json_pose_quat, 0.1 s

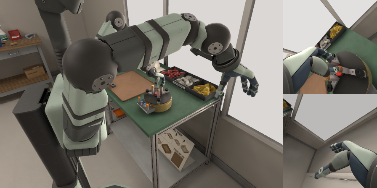R 523 -252 458, 0 0 -100, 100 0 0, 81, tips 13 -10 103, 18 89 104, 3 89 105, -11 90 102. L 486 327 171, 1 0 -100, -88 -48 -1, 25, tips 13 -20 104, 20 -58 105, 6 -57 105, -9 -34 55. Base. Camera 181 -624 762, 16 83 -54, 97 -23 -7
{"right": {"position": [0.523, -0.252, 0.458], "rotation": [0.000, -0.707, -0.707, 0.000], "gripper": 0.081, "thumb": [0.013, -0.010, 0.103], "index": [0.018, 0.089, 0.104], "middle": [0.003, 0.089, 0.105], "ring": [-0.011, 0.090, 0.102]}, "left": {"position": [0.486, 0.327, 0.171], "rotation": [0.001, -0.859, 0.512, -0.005], "gripper": 0.025, "thumb": [0.013, -0.020, 0.104], "index": [0.020, -0.058, 0.105], "middle": [0.006, -0.057, 0.105], "ring": [-0.009, -0.034, 0.055]}, "base": [0.000, 0.000, 0.000]}

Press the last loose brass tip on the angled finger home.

{"right": {"position": [0.525, -0.251, 0.458], "rotation": [0.000, -0.707, -0.707, 0.001]}, "left": {"position": [0.486, 0.327, 0.160], "rotation": [0.000, -0.859, 0.512, -0.004], "thumb": [0.012, -0.021, 0.104], "index": [0.020, -0.059, 0.105]}}
